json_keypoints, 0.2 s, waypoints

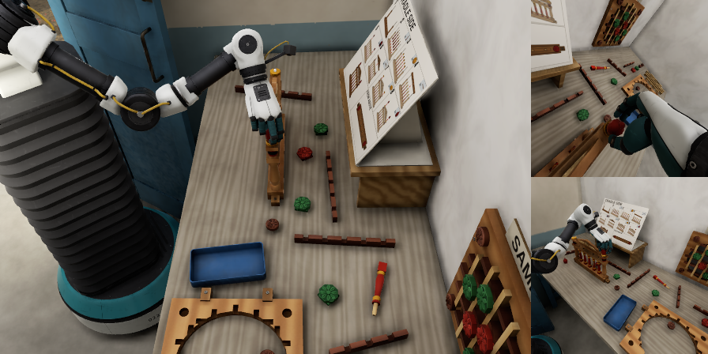R 460 -541 242, 0 0 -100, -25 -97 0, 33, tips 15 22 125, 24 70 126, 6 70 125, -10 40 66, -21 39 60. Base. Camera 13 -1303 1024, 33 60 -73, 84 -54 -6
{"arm": {"points": [459.2, -541.1, 362.2, 466.2, -515.4, 242.2, 453.0, -566.5, 242.1], "thumb": [14.7, 22.4, 124.7], "index": [23.6, 70.1, 125.6], "middle": [6.1, 70.1, 125.5], "ring": [-9.9, 39.9, 65.8], "little": [-21.1, 38.7, 59.7]}, "base": [0.0, 0.0, 0.000]}

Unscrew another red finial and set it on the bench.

{"arm": {"points": [459.0, -540.8, 361.8, 465.6, -516.6, 241.9, 452.0, -564.6, 241.8], "thumb": [15.8, 25.0, 123.7], "middle": [6.1, 70.2, 125.5], "ring": [-10.0, 40.0, 65.7], "little": [-21.3, 39.1, 59.5]}}
